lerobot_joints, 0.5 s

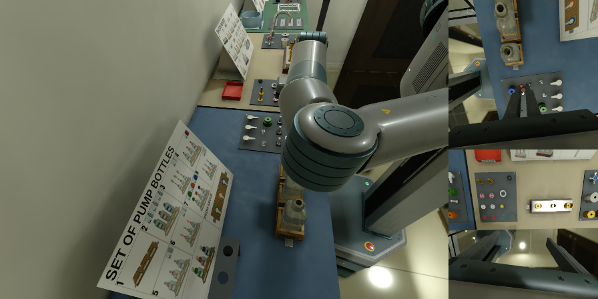R joints -17 127 19 125 -60 70 -139, 440 -382 276, 0 0 -100, 0 -100 0, 128. L joints 98 45 -95 132 -86 87 7, 454 187 157, 1 0 -100, 98 18 1, 12. Torso joints 700. Base. Camera 441 742 662, 28 -58 -77, -93 -36 -7
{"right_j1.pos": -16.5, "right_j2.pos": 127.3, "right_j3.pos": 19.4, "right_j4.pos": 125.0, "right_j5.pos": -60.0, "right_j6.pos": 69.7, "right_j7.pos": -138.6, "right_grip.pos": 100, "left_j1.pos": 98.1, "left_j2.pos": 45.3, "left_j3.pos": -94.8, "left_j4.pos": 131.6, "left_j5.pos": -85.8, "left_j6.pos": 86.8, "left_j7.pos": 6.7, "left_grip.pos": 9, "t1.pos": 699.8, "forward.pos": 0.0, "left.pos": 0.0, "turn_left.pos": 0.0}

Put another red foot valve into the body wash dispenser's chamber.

{"right_j1.pos": -16.6, "right_j2.pos": 127.4, "right_j3.pos": 19.5, "right_j4.pos": 124.9, "right_j5.pos": -60.0, "right_j6.pos": 69.7, "right_j7.pos": -138.6, "right_grip.pos": 100, "left_j1.pos": 104.6, "left_j2.pos": 65.5, "left_j3.pos": -91.9, "left_j4.pos": 135.9, "left_j5.pos": -77.9, "left_j6.pos": 93.8, "left_j7.pos": -8.6, "left_grip.pos": 0, "t1.pos": 699.9, "forward.pos": 0.0, "left.pos": -0.1, "turn_left.pos": 0.0}
